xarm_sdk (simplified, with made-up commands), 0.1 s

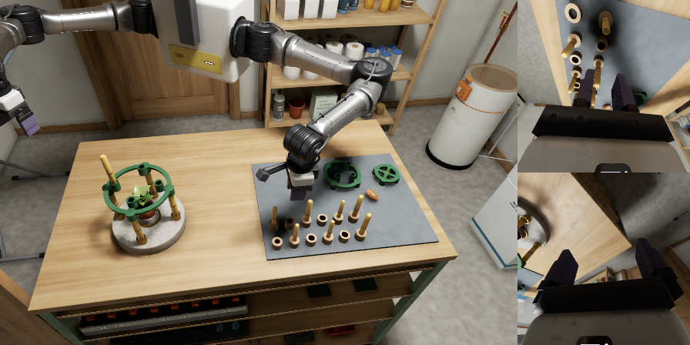R 619 -234 281, 0 0 -100, 0 -100 0, 94. L 431 508 167, 0 0 -100, -86 -52 0, 31. Base. Camera 1030 642 882, -63 -26 -73, -40 92 2
right.set_servo_cartesian([619.3, -234.1, 281.2, -180.0, 0.0, 0.0])
right.set_gripper_position(850)
left.set_servo_cartesian([430.8, 507.7, 167.3, 179.8, -0.1, -58.9])
left.set_gripper_position(279)
base.move(0.0, 0.0, 0.0)

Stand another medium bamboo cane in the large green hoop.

right.set_servo_cartesian([619.1, -234.2, 281.2, -180.0, 0.0, 0.0])
left.set_servo_cartesian([415.0, 541.1, 150.3, 179.8, 0.0, -58.9])
base.move(-0.1, 0.2, 0.0)
